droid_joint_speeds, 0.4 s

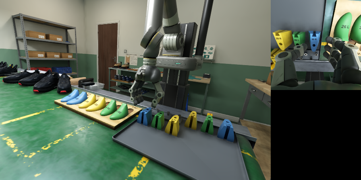R joints 4 33 15 127 -30 26 108, 465 64 111, -1 -1 -100, 9 -100 1, 58, tips 0 -42 175, 30 39 178, 0 40 178, -30 39 178. Torso joints 853. Base. Camera 966 358 317, -78 -57 -26, -60 80 7

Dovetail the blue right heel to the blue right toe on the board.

[-0.06, 0.00, -0.02, 0.02, 0.01, -0.07, 0.07, 0.61, 0.000, 0.000, 0.000, 0.000, 0.000, 0.000, 0.000, 0.000, 0.000, 0.000, 0.000, 0.000, 0.002, 0.000, 0.000, 0.000]
